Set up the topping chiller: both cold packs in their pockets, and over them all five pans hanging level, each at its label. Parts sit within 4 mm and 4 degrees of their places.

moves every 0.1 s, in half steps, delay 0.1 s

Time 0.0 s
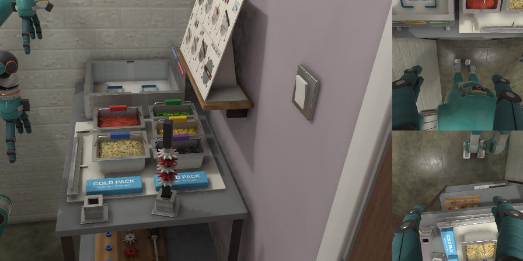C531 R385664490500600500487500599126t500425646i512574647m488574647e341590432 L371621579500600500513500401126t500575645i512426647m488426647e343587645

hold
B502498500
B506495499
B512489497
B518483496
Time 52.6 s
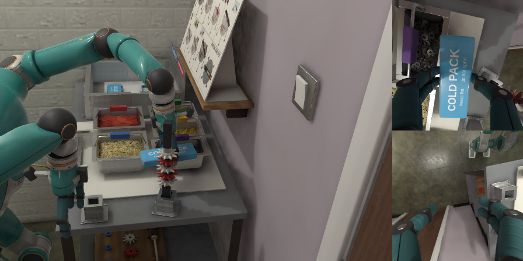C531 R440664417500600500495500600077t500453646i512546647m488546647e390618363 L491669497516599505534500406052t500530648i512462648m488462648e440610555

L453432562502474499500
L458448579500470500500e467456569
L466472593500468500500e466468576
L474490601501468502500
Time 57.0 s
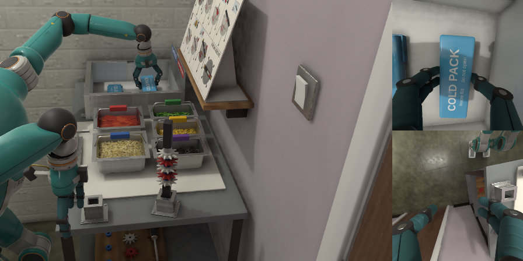C531 R440664417500600500495500600077t500453646i512546647m488546647e390618363 L464685648511597520597486518052t500530648i512462648m488462648e383620630

L503516501
L499510494
L502504488
L501506493493500499500
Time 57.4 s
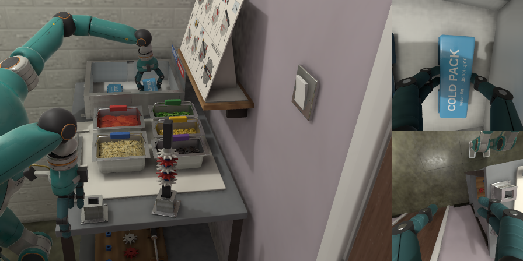C531 R440664418500600500495500600077t500453646i512546647m488546647e390618363 L466689648513597521597483518052t500530648i512462648m488462648e384620630

L500508500488500497500
L494506501488500498500
L491502500495500502500
L496502500497500512500e522490490
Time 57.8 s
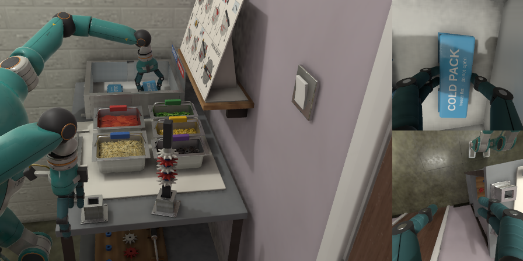C531 R440664418500600500495500600077t500453646i512546647m488546647e391618363 L465690648514598515597483519052t500530648i512462648m488462648e383620630

L503506503496500521500
L506510504496500521500
L506514504498500516500
L503508503
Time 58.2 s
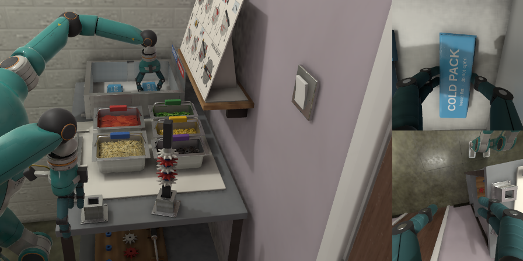C531 R440664417500600500495500600077t500453646i512546647m488546647e391618363 L465692648501599513598496519052t500530648i512462648m488462648e393619627

L502502499499500503500
L500500500
hold
Lt500477493i500519497m500519497
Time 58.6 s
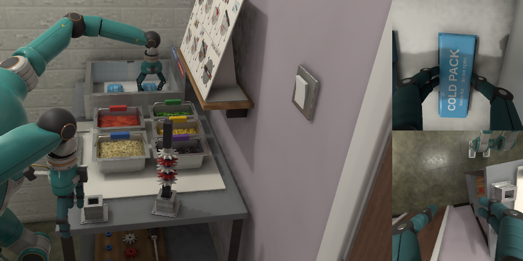C531 R440664417500600500495500600077t500453646i512546647m488546647e391618363 L466693649499599512598499519053t500531648i512461648m488461648e394619626

Lt500492498i500506499m500506499
Lt500501500i500499500m500499500
L500498500t500502500i500498500m500498500
Lt500503500i500497500m500497500
Lt500504500i500496500m500496500
Lt500517498i500489499m500489499
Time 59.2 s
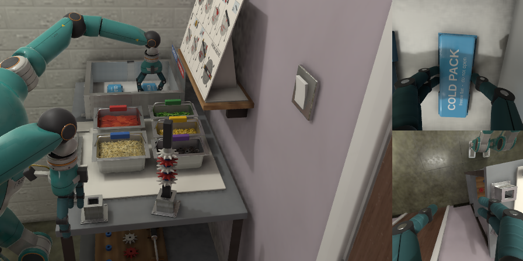C531 R440664417500600500495500600077t500453646i512546647m488546647e391618363 L466693649499599512598499519059t500534648i512458648m488458648e394619626

Lt500518498i500487499m500487499
Lt500513498i500492499m500492498
Lt500504499i500499500m500499499
L500492500t500491499i500508499m500506499
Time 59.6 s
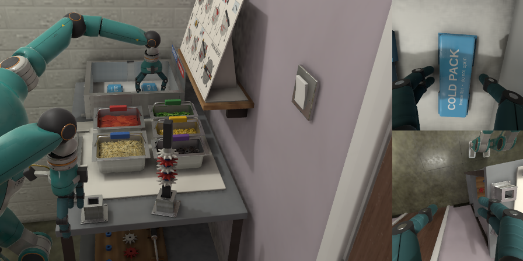C531 R440664417500600500495500600077t500453646i512546647m488546647e391618363 L466693649499599512598499519086t500550646i512448647m488448647e394619626

L499472498t500487500i500511500m500511500
L495450483i500511500m500511500
L485436456t500495500i500512500m500512500
L479432431498502501500t500497500i500512500m500512500
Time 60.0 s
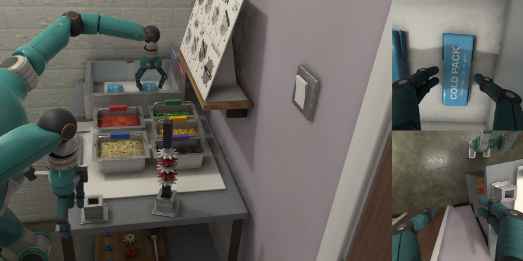C531 R440664417500600500495500600077t500453646i512546647m488546647e391618363 L464683644499599512598499519062t500538646i512460647m488459647e390617627

L474436415497504499500t500490500i500512500m500512500
L471446408497504499500t500488500i500512500m500512500
L469452404498504501500t500488500i500512500m500512500
L468456401496504502500t500487500i500512500m500513500
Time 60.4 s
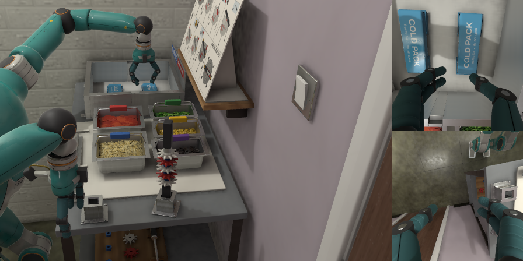C531 R440664417500600500495500600077t500453646i512546647m488546647e391618363 L459672627500599511599498517040t500529646i512472647m488472647e385616629

L469460400496504500500t500492498i500506499m500506499
L469466398t500498500i500502500m500503500
L466470397498504501500t500495499i500504499m500504499
L468474396496504502500t500485495i500512496m500512496
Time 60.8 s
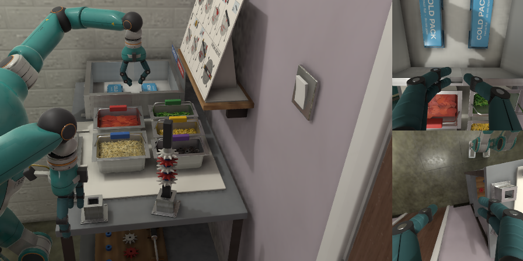C531 R440664417500600500495500600077t500453646i512546647m488546647e391618363 L452663603502600510599497514023t500520645i512481646m488481647e383614629

L468480396496504500500t500499500i500501500m500501500
L467484394496504500500t500492497i500507498m500507498e520474485
L467488394496504500500t500507503i500496502m500496502e527474482
L466490393496504500500e536476478
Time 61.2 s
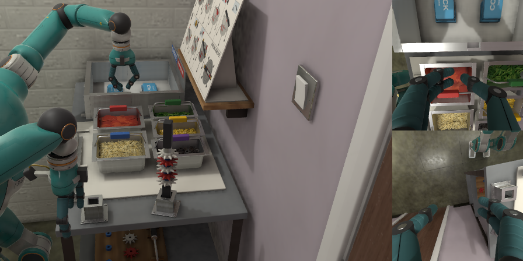C531 R440664418500600500495500600077t500453646i512546647m488546647e391618363 L446660583502600507599497511009t500512643i512487645m488487645e386611627

L466496393496504500500
L469496394496504500500
L469498394497504499500
L467498394497504499500
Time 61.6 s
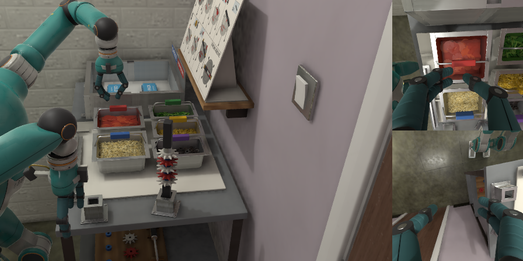C531 R440664418500600500495500600077t500453646i512546647m488546647e391618363 L439659559503600505600496508018t500518645i512484646m488483646e395605621

L467500394496504500500
L467502394496504500500
L469504394
L468506392497504499500
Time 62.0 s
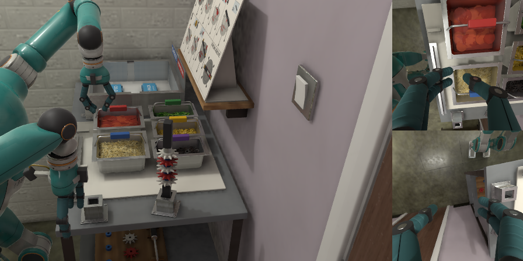C531 R440664418500600500495500600077t500453646i512546647m488546647e391618363 L431659533504600503600496505018t500518645i512484646m488483646e410596604

L469510394
L470514395496502500500
L470518395e553496402
L472518405
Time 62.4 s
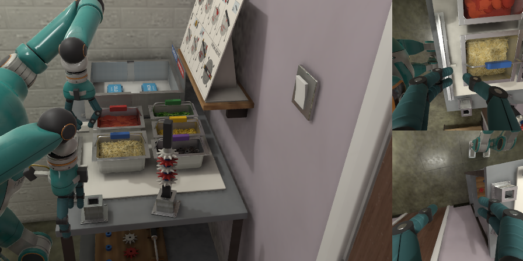C531 R440664417500600500495500600077t500453646i512546647m488546647e391618363 L424662510504600502600495504018t500518645i512484646m488483646e422591583

L477516423
L482512444
L489510470
L495506485
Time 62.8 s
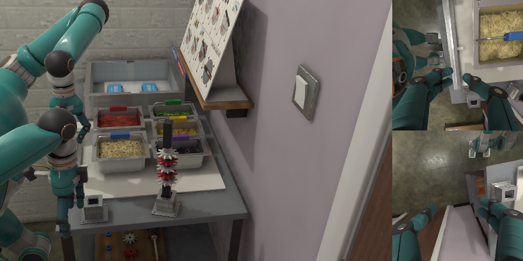C531 R440664417500600500495500600077t500453646i512546647m488546647e391618363 L420665497504600501600496504018t500518645i512484646m488483646e427591570

hold
hold
hold
B499501504
B496504517
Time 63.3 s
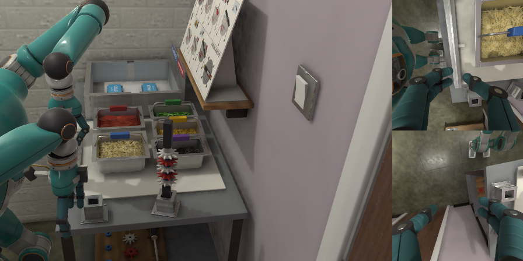C531 R440664417500600500495500600077t500453646i512546647m488546647e391618363 L420665496504600501600496504018t500518645i512484646m488483646e427591569

B492508535
B490510546
B490510544
B493507531
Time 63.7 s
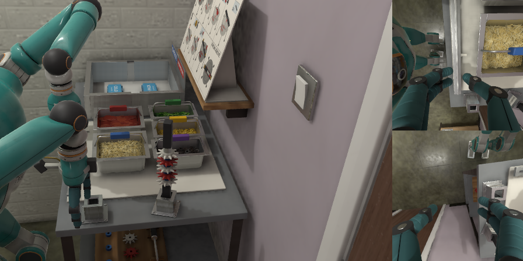C531 R444664431500600500484500599077t500453646i512546647m488546647e402618373 L416665508504600501599496514018t500518645i512484646m488483646e414591582

hold
hold
hold
hold
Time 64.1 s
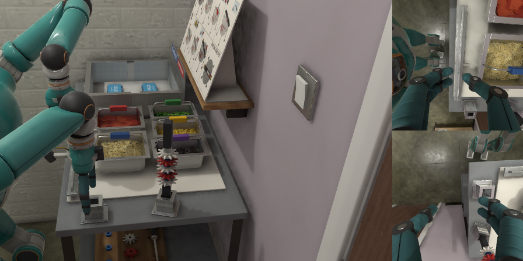C531 R445664436500600500481500598077t500453646i512546647m488546647e404618375 L414665511504600501598496518018t500518645i512484646m488483646e411591584

hold
hold
hold
L502516499
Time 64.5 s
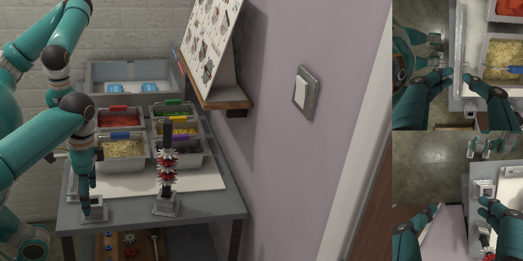C531 R445664436500600500481500598077t500453646i512546647m488546647e404618374 L414665511504600501598496518018t500518645i512484646m488483646e411591584

L503534501499500498500
L506556504501500497500
L508570503500500496500
L508572503
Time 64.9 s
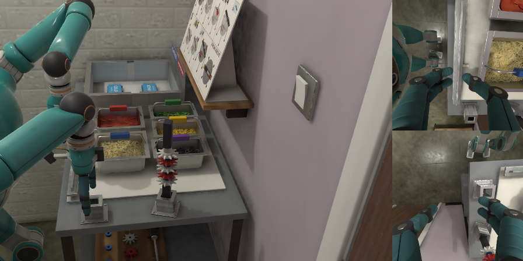C531 R445664436500600500481500598077t500453646i512546647m488546647e404618374 L415672511505600502598495518018t500518645i512484646m488483646e413593583

L505566502501500497500
L505554502
L504540500
L503524501e507508495
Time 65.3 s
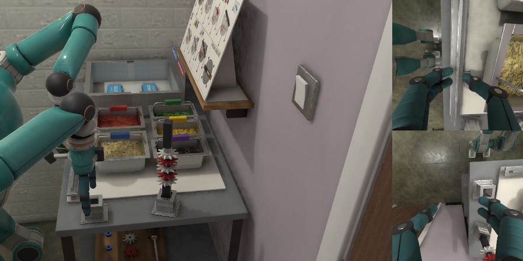C531 R445664436500600500481500598077t500453646i512546647m488546647e404618374 L416687512507600502598493518018t500518645i512484646m488483646e419601580

L501512502e501500497
hold
L500500500
hold
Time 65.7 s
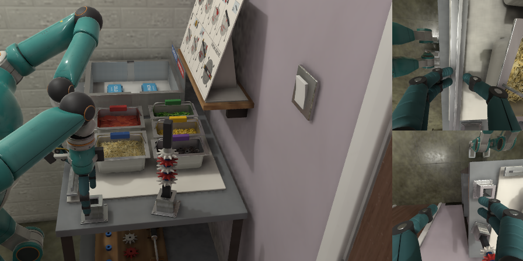C531 R445664436500600500481500598077t500453646i512546647m488546647e404618374 L416690512507600502598493518018t500518645i512484646m488483646e419601580

hold
Lt500495500i500504500m500505500
L500502500500502500500
Lt500495500i500505500
Lt500495500i500505500m500505500
Lt500495500i500505500m500505500
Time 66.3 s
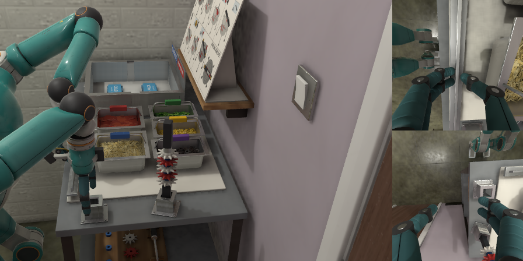C531 R445664436500600500481500598077t500453646i512546647m488546647e404618374 L416690512507600502598493517007t500513646i512488646m488488646e419601579

Lt500495500i500505500m500505500
Lt500499500i500501500m500501500
Lt500488494i500509496m500509496
Lt500476486i500518491m500518491
Lt500469479i500524486m500525486
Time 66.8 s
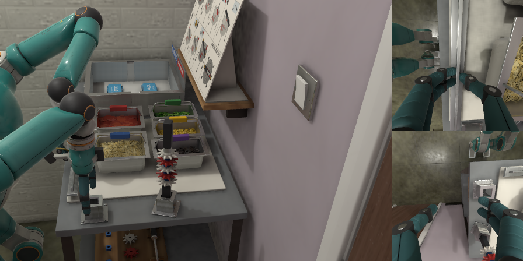C531 R445664436500600500481500598077t500453646i512546647m488546647e404618374 L416690512507600502598493517003t500510646i512490647m488491647e419601579

hold
Lt500471481i500524487
L500496500
L500480504
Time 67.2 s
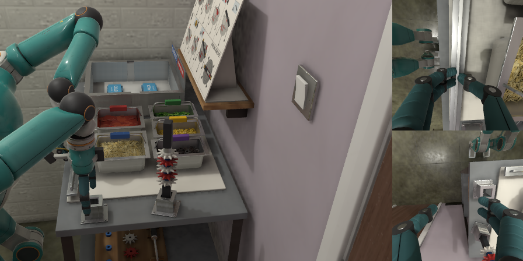C531 R445664436500600500481500598077t500453646i512546647m488546647e404618374 L416690512507600502598493517000t500508644i512491646m488491646e419601579

L498460512
L497438532
L495420553501500502500
L495414563
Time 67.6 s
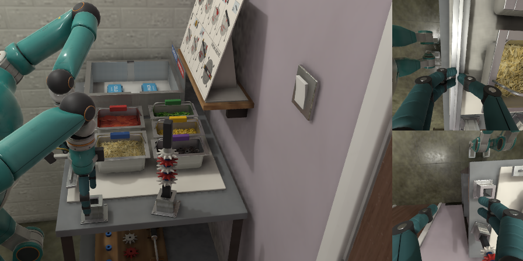C531 R446664436500600500481500598077t500453646i512546647m488546647e404618374 L416682515507600502598493517000t500508644i512491646m488491646e416597585

L495414570501500502500
L501422578501500502500e431488582
L509432586502500504500e429498583
L518448590e436514578
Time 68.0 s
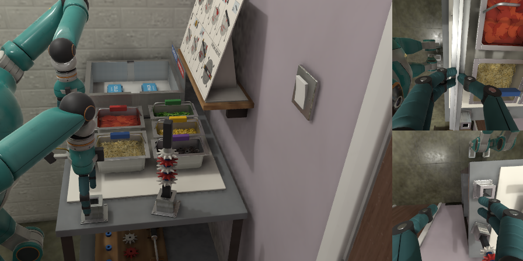C531 R445664436500600500481500598077t500453646i512546647m488546647e404618374 L416664531506600502598494517000t500508644i512491646m488491646e402593603

L525458598501500502500e438524573
L531472602501500502500e441530565
L536482602502498504500e448532555
L538492603e453534547
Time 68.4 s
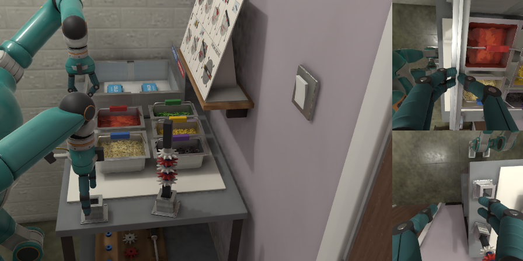C531 R445664436500600500481500598077t500453646i512546647m488546647e404618374 L421655554504600502598496517000t500508644i512491646m488491646e385600622

L542496602503500501500e458532540
L542498602503500501500e463528531
L542498602501500502500
L542500602501500502500
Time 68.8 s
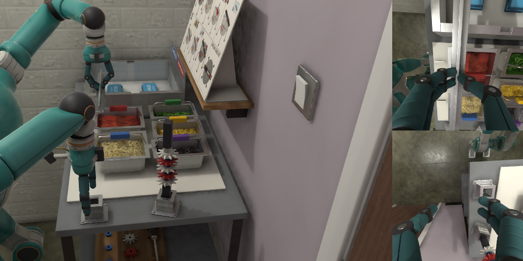C531 R445664436500600500481500598077t500453646i512546647m488546647e404618374 L430654577502600503598497518000t500508644i512491646m488491646e376606629

L542500602503500501500
L541500600503500501500
L542500602
L542502602503500501500t500472482m500525486
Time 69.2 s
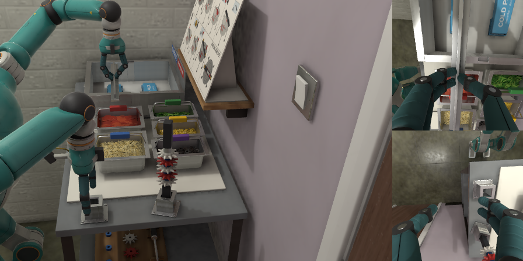C531 R445664436500600500481500598077t500453646i512546647m488546647e404618374 L439654599500600504598499518000t500508644i512491646m488491646e373611632

L542504602e506504499
L542506602501500502500e512502497
L540506601e520504496
L538512601e522506495
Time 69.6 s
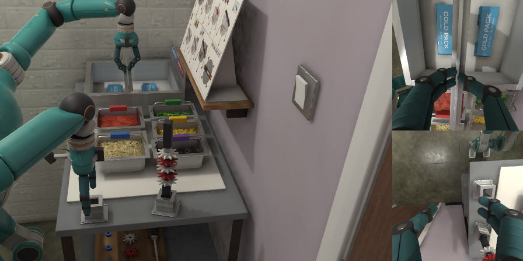C531 R445664436500600500481500598077t500453646i512546647m488546647e404618374 L447655621499600504598501518000t500508644i512491646m488491646e376612632

L535516596
L531516580
L522514560
L514508537
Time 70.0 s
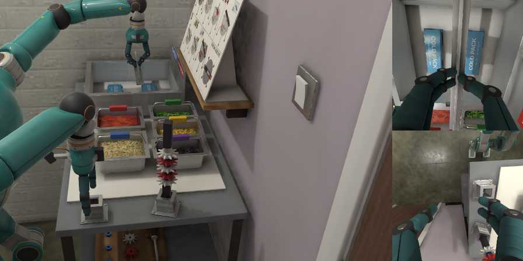C531 R445664436500600500481500598077t500453646i512546647m488546647e404618374 L454659641498600504598501518000t500508644i512491646m488491646e381614631

L509504520
hold
L501500502502498499500
hold
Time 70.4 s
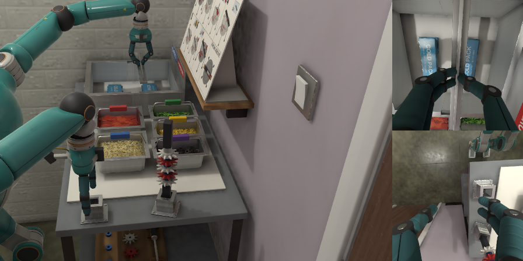C531 R445664436500600500481500598077t500453646i512546647m488546647e404618374 L455660645499600505598501518000t500508644i512491646m488491646e382614630

hold
hold
hold
hold
L490500498502500495500
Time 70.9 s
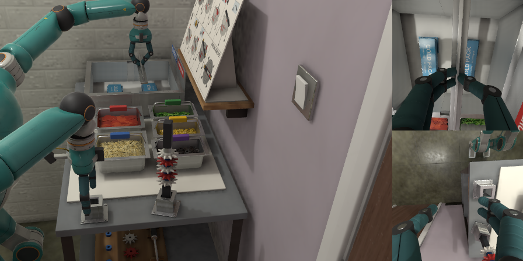C531 R445664436500600500481500598077t500453646i512546647m488546647e404618374 L455660645499600505598500518000t500508644i512491646m488491646e382614630

L479504496505500487500
L465508495508500479500
L457512492511500476500
L462516493508500479500
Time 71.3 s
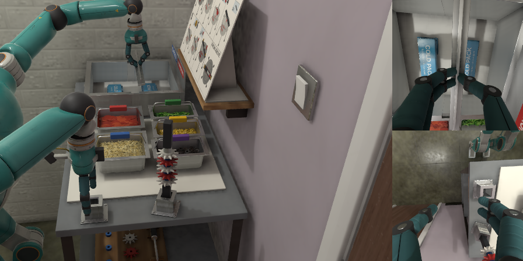C531 R446664436500600500481500598077t500453646i512546647m488546647e404618374 L451661644508599509598491518000t500508644i512491646m488491646e372615634

L473520494504500485500
L488522497
L497520499
L501512493500500500500
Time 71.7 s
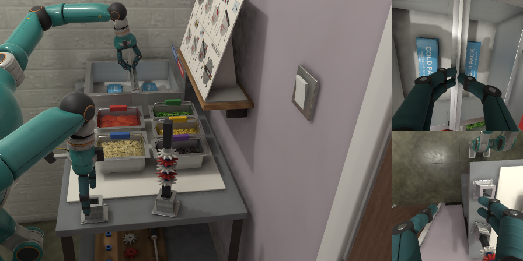C531 R445664436500600500481500598077t500453646i512546647m488546647e404618374 L446665643519597514596479517000t500508644i512491646m488491646e359618638

L503506486t500473483i500525486m500526485
L502506490496500500500
L499508498491500500500
L496506500493500503500
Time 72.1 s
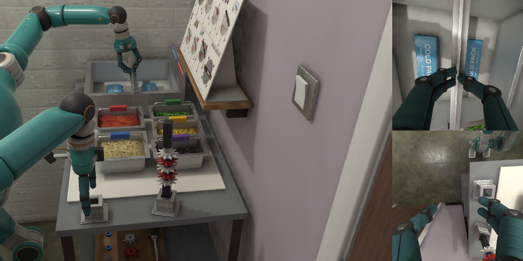C531 R445664436500600500481500598077t500453646i512546647m488546647e404618375 L446668642519597512596479518000t500508644i512492646m488492646e359618638

L495502498495500509500
L500502500495502519500
L506502504496502530500
L511506504495500533500
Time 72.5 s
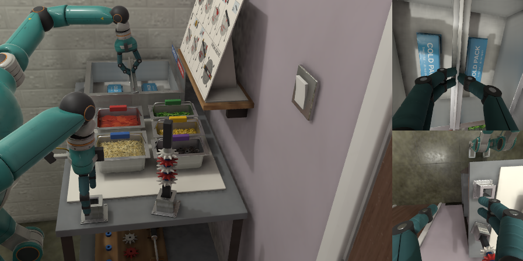C531 R445664436500600500481500598077t500453646i512546647m488546647e404618374 L446669642510599508598489518000t500508644i512492646m488492646e367617636

L512506503495500528500e569492479
L508504503496500517500
L503500501501500506500
hold
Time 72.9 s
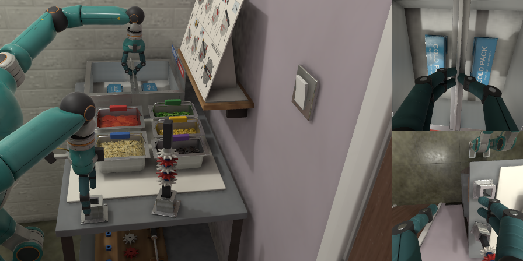C531 R446664436500600500481500598077t500453646i512546647m488546647e404618374 L447670643493600505598506518000t500508644i512491646m488492646e376617634

hold
Lt500479488i500519490m500520489
L500498500t500493497i500507497m500507497
Lt500501500i500499500m500499500
Lt500502500i500498500m500498500
Lt500503500i500497500m500497500
Lt500503500i500496500m500496500
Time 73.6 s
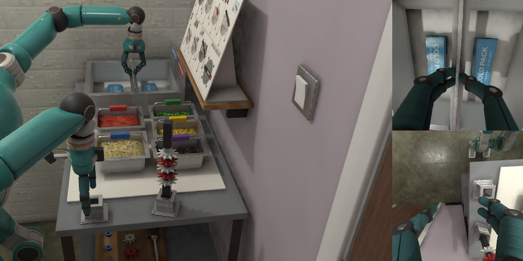C531 R445664436500600500481500598077t500453646i512546647m488546647e404618374 L447670643492600505598506518005t500511645i512489646m488489647e376616633

Lt500506500i500495500m500494500
hold
Li500497500m500497500
L500494500t500506500i500494500m500495500
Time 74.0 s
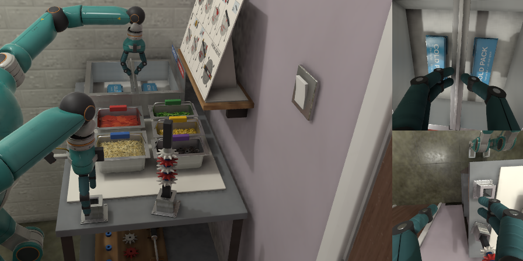C531 R445664436500600500481500598077t500453646i512546647m488546647e404618374 L447669643492600505598506518015t500516645i512485646m488484647e376616633

L499476498t500514501i500487500m500487500
L500460485500506500500t500521501i500479500m500480500
L499460452502518499500t500520500i500480500m500480500
L499468422506528499500t500513500
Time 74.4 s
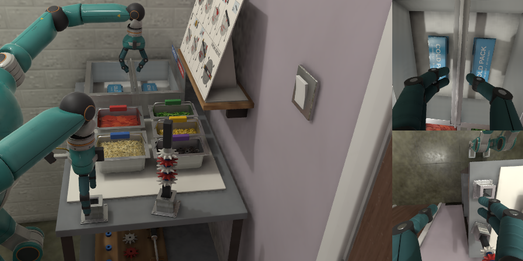C531 R445664436500600500481500598077t500453646i512546647m488546647e404618375 L447665642493600505598506517038t500528646i512473647m488473647e376615633

L497476408508534499500
L496482401506536499500
L498486400505536498500m500499500e509482490
L498486400505538498500
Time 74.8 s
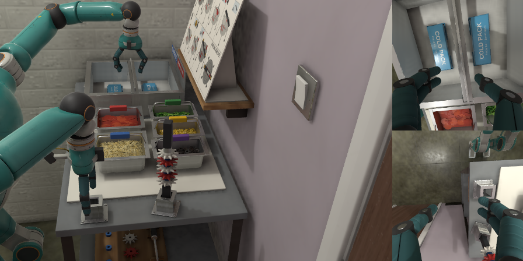C531 R445664436500600500481500598077t500453646i512546647m488546647e404618374 L447659620496599513599505490064t500541646i512460646m488460647e377612632

L496486401504538498500
L496486401504536498500
L498488400505536496500
L498490400505536496500e531478476
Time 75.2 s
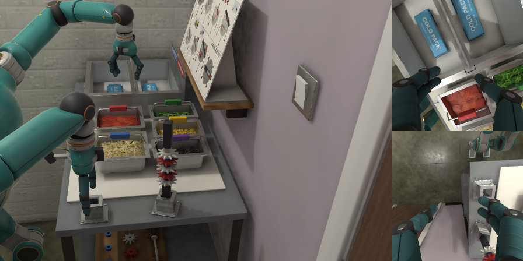C531 R445664436500600500481500598077t500453646i512546647m488546647e404618375 L446656599502599517593504463064t500541646i512460646m488460647e382608628

L497494403505536496500e533476470
L497496403505536496500
L496496401503538497500
L499496402502538495500
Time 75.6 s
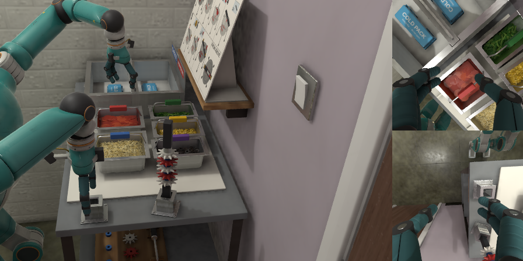C531 R445664436500600500481500598077t500453646i512546647m488546647e404618375 L446655577511598519580503440064t500541646i512460646m488460647e390604621

L499498402502536495500
L496498401502536495500e542478451
L496498401501536493500e538478451
L498500405501536493500e539482448
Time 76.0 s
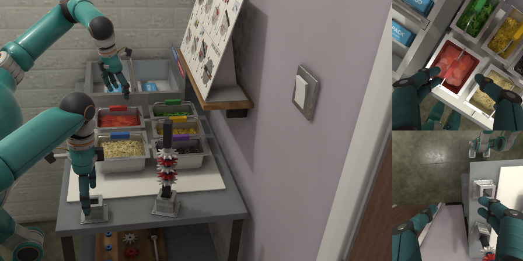C531 R445664436500600500481500598077t500453646i512546647m488546647e404618375 L446654556520597517560502420064t500541646i512460646m488460647e400600611

L500502404501538493500e540486446
L499502402501538493500e538488442
L497504403499536494500e537494440
L498506409499534494500e532494444
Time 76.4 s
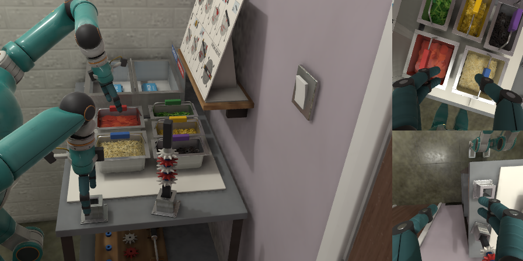C531 R445664436500600500481500598077t500453646i512546647m488546647e404618375 L445655535529595512536501407064t500541646i512460646m488460647e408597599

L497508427500528496500
L499510448498520496500
L501510471499510498500
L500508489499504498500
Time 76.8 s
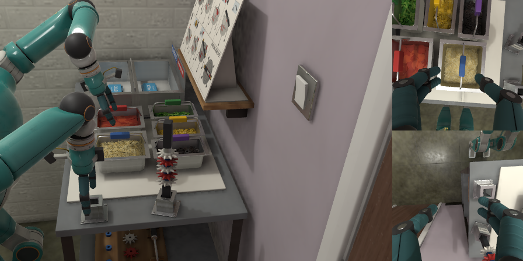C531 R445664436500600500481500598077t500453646i512546647m488546647e404618374 L445656520533594506518500402064t500541646i512460646m488460647e413597591

L499504498500502500500
hold
hold
hold
